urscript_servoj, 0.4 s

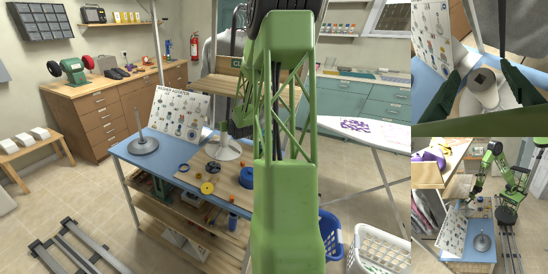R joints 17 30 129 -18 -44 7, 848 -190 169, 90 -6 -42, -6 -100 0, 74. Torso joints 566. Base. Head -17 33. Camera 25 169 667, 80 -25 -55, -29 -96 0
servoj([0.3014, 0.5194, 2.2430, -0.3151, -0.7689, 0.1293])
rq_move(72)
set_torso([0.566])
set_base([0.000, 0.000, 0.0000])
set_head([-0.2983, 0.5776])

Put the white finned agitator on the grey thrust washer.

servoj([0.3008, 0.5671, 2.2578, -0.2960, -0.8284, 0.1027])
rq_move(97)
